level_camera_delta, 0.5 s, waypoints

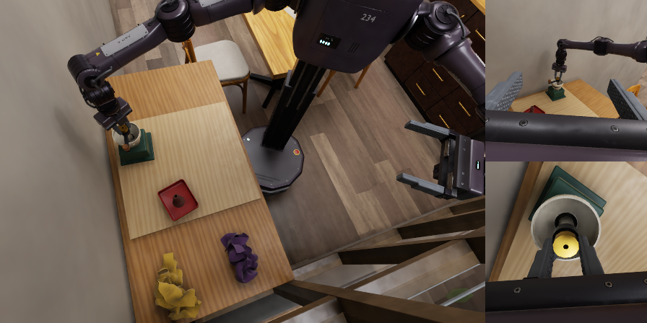R -363 839 478, 0 100 0, 61 0 79, 30. L 370 390 206, -93 7 36, 35 -7 93, 110. Base. Camera 1852, 10 91 39, 99 -11 0

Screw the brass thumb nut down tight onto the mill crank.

R498501502500625500471 L499500501500500500500 B500500500
